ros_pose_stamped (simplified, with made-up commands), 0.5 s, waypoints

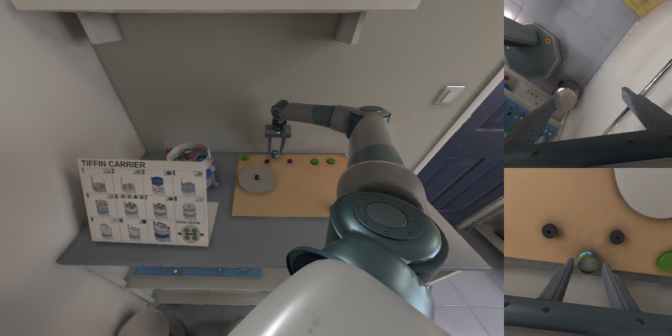R 570 -695 910, 13 -14 -98, 73 69 -1, 54. L 199 553 1194, 0 0 -100, 0 100 0, 128. Base. Head -45 41. Camera 112 -60 1462, 53 -53 -66, -70 -71 0
right_pose: {position: {x: 0.5701, y: -0.6948, z: 0.9095}, orientation: {x: 0.394, y: 0.914, z: -0.041, w: 0.087}}
right_gripper: {position: 0.0541}
left_pose: {position: {x: 0.1986, y: 0.5533, z: 1.1937}, orientation: {x: 0.000, y: -1.000, z: 0.000, w: 0.001}}
left_gripper: {position: 0.1280}
base: {forward: 0.0000, left: 0.0000, turn_left: 0.000}
head: {pan: -0.778, tilt: 0.722}

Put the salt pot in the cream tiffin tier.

right_pose: {position: {x: 0.5703, y: -0.6945, z: 0.8972}, orientation: {x: 0.394, y: 0.914, z: -0.040, w: 0.088}}
left_pose: {position: {x: 0.1984, y: 0.5534, z: 1.1937}, orientation: {x: 0.000, y: -1.000, z: 0.000, w: 0.000}}
base: {forward: -0.0001, left: -0.0002, turn_left: 0.000}
